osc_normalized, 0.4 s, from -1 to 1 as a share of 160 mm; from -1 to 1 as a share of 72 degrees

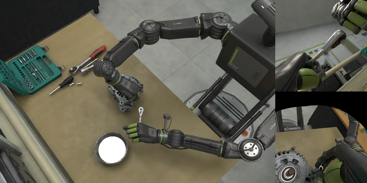R 527 -271 899, 1 -1 -100, -56 83 -1, 3, tips 15 37 124, 24 56 125, 6 54 124, -10 42 58, -22 41 52. L 666 -146 913, 74 -58 -34, -21 28 -94, 0, tips 26 -67 106, 21 -44 62, 5 -40 64, -10 -36 59, -18 -33 50. Camera 855 181 1968, -30 -37 -88, -76 65 -1

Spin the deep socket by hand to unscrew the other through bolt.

[0.000, -0.006, 0.009, 0.006, -0.003, -0.417, 0.63, -0.002, -0.071, 0.008, 0.009, 0.063, 0.007, 0.001, 0.072, 0.007, 0.003, 0.001, 0.022, 0.003, -0.007, 0.017, 0.000, -0.001, 0.000, 0.000, 0.000, 0.000, 1.00, 0.000, 0.000, 0.000, 0.000, 0.000, 0.000, 0.000, 0.000, 0.000, 0.000, 0.000, 0.000, 0.000, 0.000, 0.000]
